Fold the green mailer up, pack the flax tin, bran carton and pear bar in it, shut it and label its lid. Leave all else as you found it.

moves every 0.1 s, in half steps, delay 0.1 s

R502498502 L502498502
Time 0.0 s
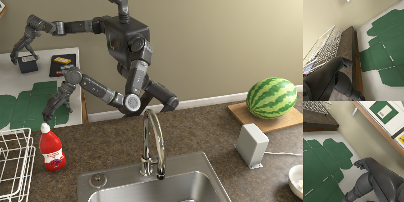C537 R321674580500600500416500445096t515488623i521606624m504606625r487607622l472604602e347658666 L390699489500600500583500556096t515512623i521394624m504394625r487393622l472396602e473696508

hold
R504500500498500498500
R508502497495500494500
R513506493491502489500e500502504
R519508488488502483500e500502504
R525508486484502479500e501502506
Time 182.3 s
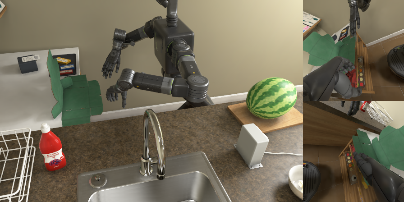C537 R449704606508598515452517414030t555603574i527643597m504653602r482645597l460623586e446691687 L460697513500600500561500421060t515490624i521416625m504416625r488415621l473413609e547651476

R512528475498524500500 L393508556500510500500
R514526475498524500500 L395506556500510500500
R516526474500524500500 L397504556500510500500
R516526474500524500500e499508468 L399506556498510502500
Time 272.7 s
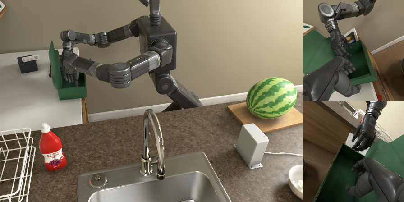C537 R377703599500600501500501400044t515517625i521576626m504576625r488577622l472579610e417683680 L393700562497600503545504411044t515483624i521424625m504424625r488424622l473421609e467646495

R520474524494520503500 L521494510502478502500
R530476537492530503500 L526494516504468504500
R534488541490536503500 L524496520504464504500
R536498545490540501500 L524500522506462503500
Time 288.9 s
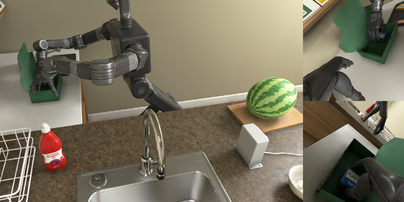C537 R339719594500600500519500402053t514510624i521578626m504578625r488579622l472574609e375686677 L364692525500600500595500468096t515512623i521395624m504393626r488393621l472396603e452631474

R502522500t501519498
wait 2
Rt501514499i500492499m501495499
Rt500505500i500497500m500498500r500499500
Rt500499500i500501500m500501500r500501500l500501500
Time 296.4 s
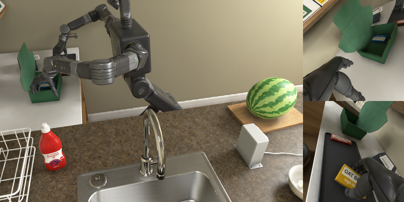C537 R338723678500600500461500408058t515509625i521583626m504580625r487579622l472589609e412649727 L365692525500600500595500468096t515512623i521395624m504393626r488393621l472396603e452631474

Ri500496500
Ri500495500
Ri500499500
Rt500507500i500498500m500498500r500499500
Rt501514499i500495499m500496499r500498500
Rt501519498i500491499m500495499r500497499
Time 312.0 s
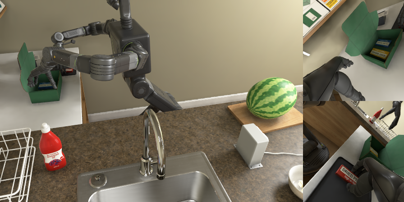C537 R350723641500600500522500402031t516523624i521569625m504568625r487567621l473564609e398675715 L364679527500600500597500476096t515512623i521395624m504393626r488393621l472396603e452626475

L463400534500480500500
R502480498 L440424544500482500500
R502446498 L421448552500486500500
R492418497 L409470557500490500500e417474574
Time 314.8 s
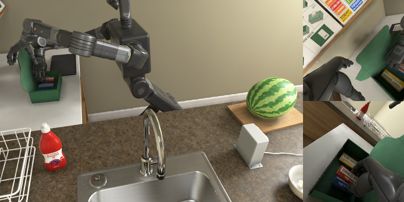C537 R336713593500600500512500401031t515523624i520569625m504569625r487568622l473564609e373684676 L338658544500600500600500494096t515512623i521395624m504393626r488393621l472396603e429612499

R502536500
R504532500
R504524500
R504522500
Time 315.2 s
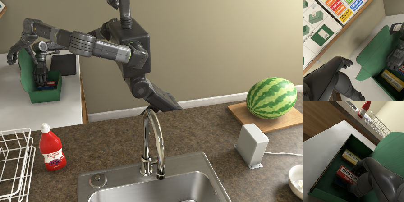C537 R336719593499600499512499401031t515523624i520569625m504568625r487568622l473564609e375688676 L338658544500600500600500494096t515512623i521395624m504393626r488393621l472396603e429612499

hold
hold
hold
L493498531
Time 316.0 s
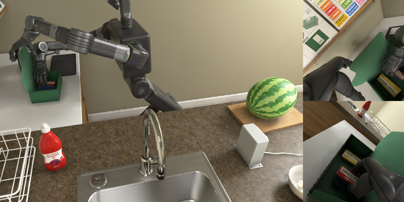C537 R336720593499600499512500401031t515522624i520568625m504568625r487568621l473564609e375688676 L336658556500600500600500494096t515512623i521395624m504393626r488393621l472396603e424611505

L484500582e470490565
L484500582e472492567
L486500582
L491498579
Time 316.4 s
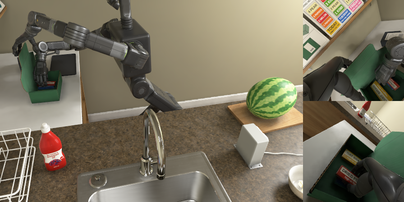C537 R336720593499600500512500401031t515522624i520568625m504568625r487568621l473564609e375688676 L333658572500600500600500495096t515512623i521395624m504393626r488393621l472396603e418610517

L505500574
L533500553
L563502532500500500500e522468494
R504522502502500500500 L580506518
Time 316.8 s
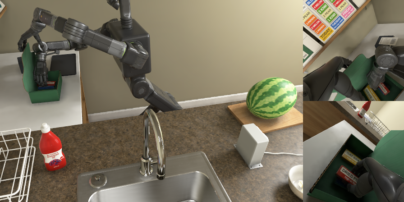C537 R336720593500600499512499401031t515522624i520568625m504568625r487568621l473564609e375688676 L336658586500600500600500495096t515512623i521394624m504393626r488393621l472396603e415609527

L582514516
L576528519
L568540520i501503501
L554558523i502506502m501503500e502494504
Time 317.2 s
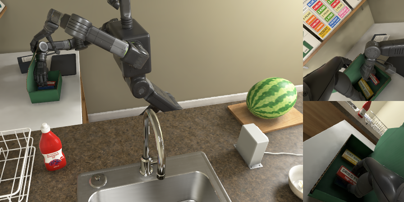C537 R336720593499600499512500401031t514522624i520568625m504568625r487568621l473564609e375688676 L351662589499600500600501495096t515512623i520389622m503390625r488393621l472396603e420603523

R500522502 L536562519i502507503m501505500e495502509
L515526485500500496500i502506502m502506501
L495478444500498496500m502507501
L482444415500496498500i500499500m501507502
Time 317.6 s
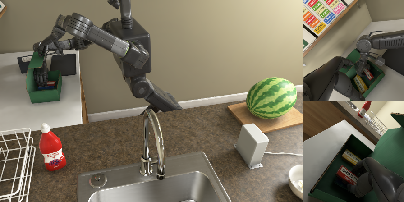C537 R336720593499600499512499401031t514522624i520568625m504568625r487568622l473564609e375688676 L357669589499600500600501495096t515512623i522397625m505391624r488393621l472396603e421602522

L479438408502496498500i499497499m500505501
L483448401508494497500i499498499m499501500e540504432
L488466395516494498500m499498500e543516422
L491484386524492500500m499497500e547532407
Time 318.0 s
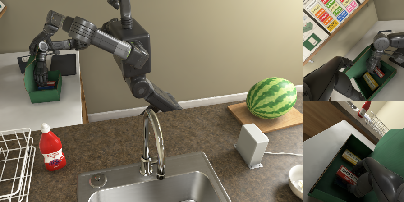C537 R336720593499600499512499401031t515522624i520568625m504568625r487568622l473564609e375688676 L353658572500600503600500499096t515512623i521395624m505396625r488393621l472396603e427602510

L495498386528492501500e549546403
L494510390530492501500e549558407
L492520400532492501500e547562419
L488532417536492503500e540566432
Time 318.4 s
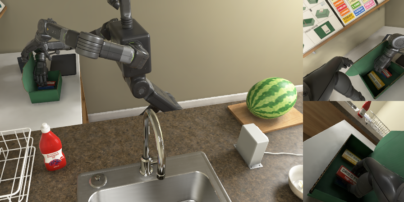C537 R336720593499600500512500401031t515522624i520568625m504568625r487568622l473564609e375688676 L352658551498597522600501504096t515512623i521394624m504394626r488393621l472396603e437610492

L484540433539492504500
L481548450537492505500
L482552456537492505500
L482554460537492505500
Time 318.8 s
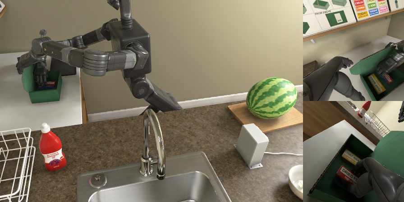C537 R336720593499600500512500401031t515522624i520568625m504568625r487568622l473564609e375688676 L349666539495589546600501509096t515512623i521394624m504394626r488393621l472396603e444624480

L480554458537490505500
L480554460537492505500
L480556464537492505500
L478560476539492504500
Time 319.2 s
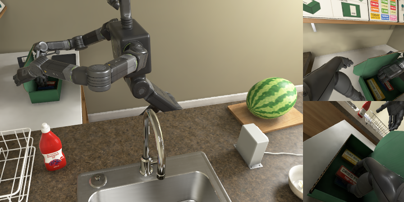C537 R336720593499600500512500401031t515522624i520568625m504568625r487568622l473564609e375688676 L345676532489574566599501515096t515512623i521394624m504394626r488393621l472396603e447638474

L473560493537492505500e496572498
L475550533526496504500e479544510
L480534568514498503500e465514517
L490516563
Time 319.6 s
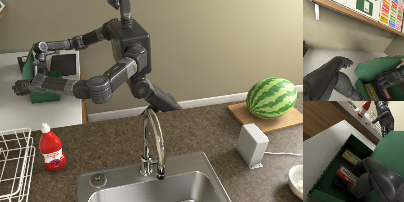C537 R336720592499600500512500401031t515522624i520568625m504568625r487568621l473564609e375688676 L341686534485558580598500519096t515512623i521394624m504394626r488393621l472396603e446652473

L497506530
hold
hold
hold
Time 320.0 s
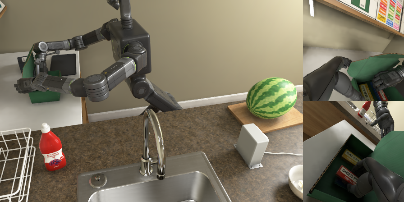C537 R336720592499600500512500401031t515522624i520568625m504568625r487568621l473564609e375688676 L340688540484557580598500519096t515512623i521394624m504394626r488393621l472396603e443651475

hold
hold
L496500502
hold
L496500502
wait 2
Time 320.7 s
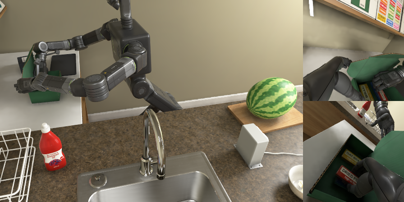C537 R336720593499600500512500401031t515522624i520568625m504568625r487568621l473564609e375688676 L340688541484558580598500519096t515512623i521394624m504394626r488393621l472396603e442651475

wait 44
L525504506500498500500
L549506511
L564510516
L562512518500498500500
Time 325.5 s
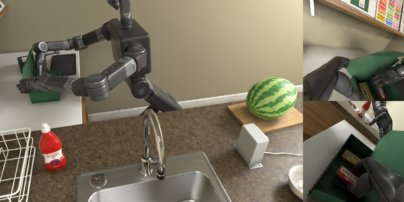C537 R336720593499600500512500401031t515522624i520568625m504568625r487568621l473564609e375688676 L344689541484558580598500520096t515512623i521394624m504394626r488393621l472396603e445649474

L546510524
L535506529e508476499
L525502532i499504502m500502500e508522495
L520500536500496498500i500505502m500502500e509550491
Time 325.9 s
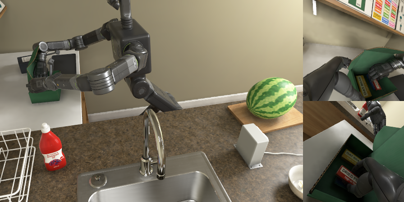C537 R336720593499600500512500401031t515522624i520568625m504568625r487568621l473564609e375688676 L354690545483558580598501521096t515512623i521390622m504392625r488393621l472396603e449641473

L509494549500490498500i500507502m500502500
L494486561500484500500i500508502m500501500
L480482566500480500500i501508502
L472482563500476500500i502509503m500499500
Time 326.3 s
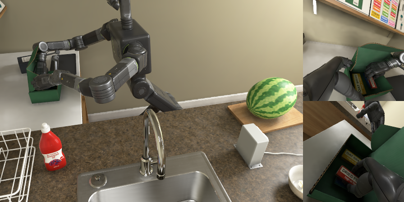C537 R336720592499600500512500401031t515522624i520568625m504568625r487568621l473564609e375688676 L356689554478558578596500527096t515512623i519392623m504394625r488393621l472396603e449652472

L461484558502474500500i502508503
L453486553502474502500i502508503
L446490547500474502500i502507502
L442492540500476500500
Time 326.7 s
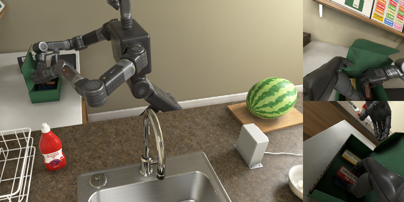C537 R336720592499600500512500401031t515522624i520568625m504568625r487568621l473564609e375688676 L349686564465557574590500543096t515512623i520401626m504393625r488393621l472396603e438660479

L439492530500480500500i501502500e441504552
L444492521500486500500i500496499
L465494511i499490498
Li499490498
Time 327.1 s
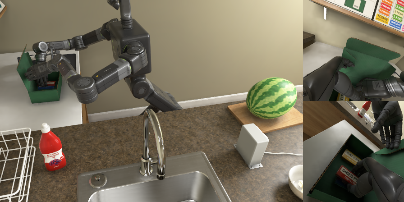C537 R336720593499600500512500401031t515522624i520568625m504568625r487568621l473564609e375688676 L337684571455557568584500555096t515512623i522405627m503395625r488393621l472396603e427662488

Li500493498
hold
Li500496498
Li500495498
hold
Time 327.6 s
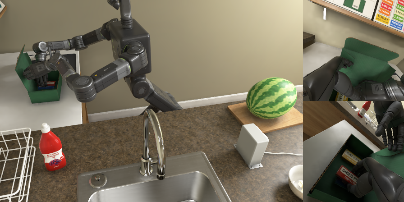C537 R336720593499600499512500401031t515522624i520568625m504568625r487568621l473564609e375688676 L336684571454557568583501556096t515512623i521398625m504394625r488393621l472396603e426662489

Li500494498
Rt501517497i500492498m501496499 L500500500t500498500i500498499m500502500r500502500l500501501
R502518502t501507499i500497500m500498500r500499500 L523500506498506498500t500493501i500505500m500507500r500508500l500505503
R502512502t500499500i500501500m500501500r500501500 L553502513496512496500t500488501i500512500m500512500r500513500l500509504
R504504502l500501500 L568504518491518495500t500487501i500512500m500512500r500512500l500508504e522484476
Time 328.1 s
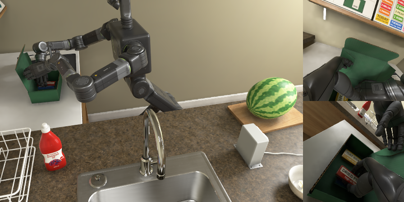C537 R336720593499600500512500401031t515522624i520568625m504568625r487568622l473564609e375688676 L337684571455558568584501555096t515509624i521398625m504396625r488396621l472398604e426662489

R504494504t500498500i500503500m500502500r500502500l500503500 L564504518489520495500t500494500i500505500m500505500r500505500l500507503e518478480
R513462507500504500500t500498500i500503500m500503500r500503500l500504500 L548504516485520495500t500495500i500503500m500505500r500505500e509474489
R523420512500510500500t500496500i500506500m500505500r500505500l500506500 L538504514482520496500t500495500i500504500m500502500e502470496
R530396519498516498500t500491500i500510500m500510500r500512500l500513500 L525502512479520494500t500490500i500506500m500503500
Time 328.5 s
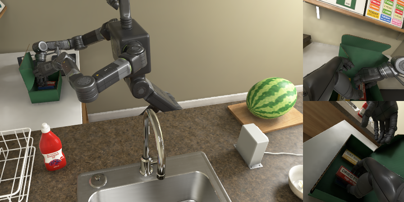C537 R336718593500600500511500401036t515519624i520571625m504570625r487570622l473567609e375687677 L349686574465564569590501544074t515498624i521409625m504407625r488407621l472408608e429659485

R529396527497522494500t500487500i500514500m500515500r500514500l499521500 L513504509477518494500t500500501i501500500
R517422535497526488500t500484500i501516500m500517500r500516500l500520499 L503504508475518494500t500503500i500498500
R504448544496530484500t500483500i501517500m500518500r500517500l500516496 L499506508475518494500
R497470549494534480500t500483499i500516500m500517500r500517500l500513494 L499504506475516494500
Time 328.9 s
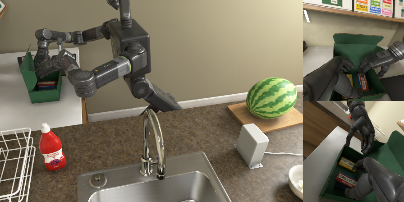C537 R341699598503600498498499400065t515506624i520586625m504586625r487586622l472589609e374681683 L352687576476575562595504532068t515494625i521412625m504410625r488410621l472408608e428652486

R495480551492534479500t501487499i500511500m500514500r500515500l500511495 L497506506475516494500
R495484549492534479500i500506499r500510500l499509495e523488548 L497506506473516495500e480460522
R493486549494534478500i500504499l499506497 L497506506473516495500
R493486549494534478500t500499500 L496506504475516494500
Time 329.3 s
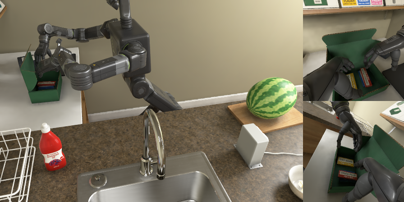C537 R340694607515598491475496403096t515489623i521603625m504605626r487606622l473601604e379679692 L352689577486585550598504521070t515496624i521411625m504410625r488410621l472408608e424645490

R493486549492532481500 L496508502475516494500
R493486549492534481500 L494508503475516494500
R495486549492534481500 L494510503474516496500
R492486545492534481500 L494510503476516496500
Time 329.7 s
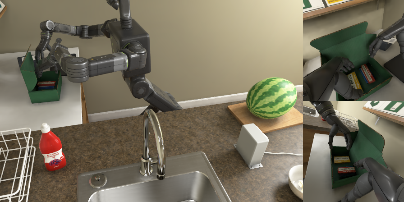C537 R339692617526595482453496412096t515487623i521605624m504606626r487607622l472604602e384676701 L351691577494593536600503509070t515496624i521411625m504410625r488410621l472408608e420640495

R490486543490534483500 L494512501476518496500
R488488539488534483500 L492518497476518498500e483486528
R487486535487534485500 L489524495476518500500e484488526
R487486531485534485500 L489530491476516500500
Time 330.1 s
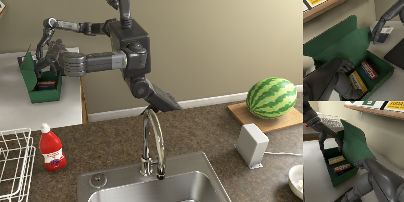C537 R337689625532589468433498426096t515488623i521605624m504606626r487607622l472604602e390674709 L349695577500598520600501497070t515496624i521411625m504410625r488410621l472408608e417636500

R487486531485534487500 L487540487478516502500
R485486530485534487500 L487552485480516502500
R485486528485534489500 L489562485484514502500
R482486524483534490500 L491572485490508501500
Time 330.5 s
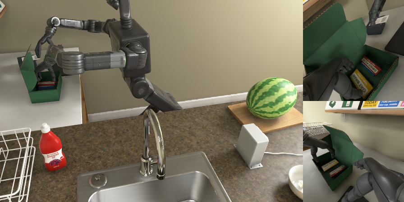C537 R334687631530582452417498444096t515488623i521605624m504606626r487607622l472604602e397670716 L346703575500600505599500485070t515496624i521411625m504410625r488410621l472408608e414637504

R482488520481532490500 L495578486e491540507
R479488516481532490500 L499562490
R477490508481532490500 L502536496500500502500
R468498485477528490500 L502520498
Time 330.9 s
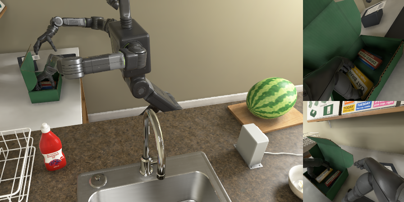C537 R329684635523573436407498464096t515488623i521605624m504606625r487607622l472604602e402666720 L345717572501600500598499482070t515496624i521411625m504410625r488410621l472408608e412644505

R462512457473522491500 L502516498
R477522428475514494500 L502516498
R502524411484508498500 L502518498
R515516428492502499500 L504520498
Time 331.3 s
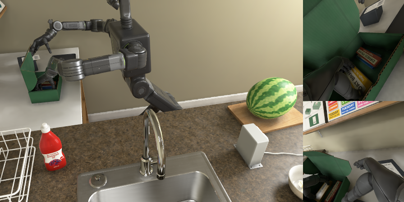C537 R322686628517560422402500479096t515488623i521605624m504606625r487607622l472604602e400672717 L344720572499600500598501482070t515497624i521411625m504411625r488410621l472408608e412647505

hold
R503500492 Lt500498500m500498501
Lt501497500
Lt501497501
